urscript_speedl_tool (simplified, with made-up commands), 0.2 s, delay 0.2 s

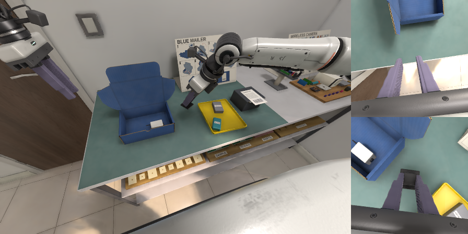R 57 349 403, -30 91 27, 66 -1 75, 25. L -372 255 343, 14 99 3, 30 -1 -95, 30. Base. Head -17 49. Camera 1324, 0 75 66, 100 0 0

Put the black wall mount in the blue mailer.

right: speedl(in_tool([0.114, -0.135, 0.053, -0.30, -0.02, 0.65]), a=5)
right: rq_move(225)
left: speedl(in_tool([0.000, 0.000, 0.000, 0.00, 0.00, 0.00]), a=5)
left: rq_move(195)
set_base([0.000, 0.000, 0.00])
set_head([0.00, 0.00])
